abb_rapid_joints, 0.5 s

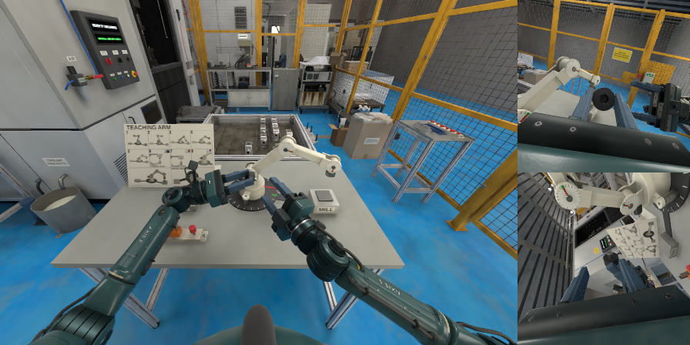R joints 19 33 -50 125 -34 -34 -6, 478 -32 247, 87 49 8, -10 33 -94, 56. L joints 27 19 -21 88 -64 52 -75, 535 32 248, 28 -94 16, -96 -28 3, 37. Torso joints 477. Base. Head 0 36. Camera 117 0 570, 81 0 -59, 0 -100 0
T_ROB_R: MoveAbsJ [19.3,32.9,-50.3,125.2,-33.9,-34.5,-5.5], vmax, fine, tool0;
T_ROB_R: g_MoveTo 55.7;
T_ROB_L: MoveAbsJ [26.5,18.9,-21.3,88.2,-64.0,52.0,-74.8], vmax, fine, tool0;
T_ROB_L: g_MoveTo 36.8;
Set_torso [476.7];
Set_base [0.0,0.0,0.0];
Set_head [-0.1,36.0];

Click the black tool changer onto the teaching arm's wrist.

T_ROB_R: MoveAbsJ [20.8,33.3,-51.6,125.7,-32.0,-35.6,-7.2], vmax, fine, tool0;
T_ROB_L: MoveAbsJ [27.3,13.7,-21.0,84.7,-61.8,53.1,-80.0], vmax, fine, tool0;
T_ROB_L: g_MoveTo 0.0;
